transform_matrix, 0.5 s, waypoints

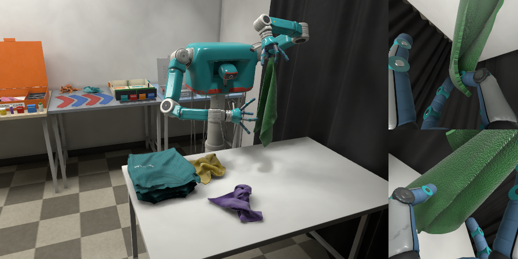R 459 -6 1096, 26 97 -3, 97 -26 0, 65, tips 0 -39 123, 96 0 108, 0 39 123, -97 0 108. L 473 74 1386, 56 10 -82, -83 3 -56, 0, tips 0 8 120, 75 0 122, 0 -4 119, -75 0 122. Base. Camera 1690 -830 1615, -86 34 -39, 35 93 3
right matrix: 0.007 0.967 0.256 0.459 0.029 -0.256 0.966 -0.006 1.000 0.001 -0.030 1.096; gripper: 0.065; thumb: 0.000 -0.039 0.123; index: 0.096 0.000 0.108; middle: 0.000 0.039 0.123; ring: -0.097 0.000 0.108
left matrix: 0.033 -0.827 0.562 0.473 -0.994 0.031 0.104 0.074 -0.104 -0.562 -0.821 1.386; gripper: 0.000; thumb: 0.000 0.008 0.120; index: 0.075 0.000 0.122; middle: 0.000 -0.004 0.119; ring: -0.075 0.000 0.122
base: 0.000 0.000 0.000

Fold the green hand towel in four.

right thumb: 0.000 -0.040 0.123
left matrix: 0.033 -0.826 0.562 0.473 -0.994 0.031 0.104 0.074 -0.104 -0.562 -0.821 1.386; thumb: 0.000 -0.009 0.108; index: 0.076 0.000 0.122; middle: 0.000 0.020 0.100
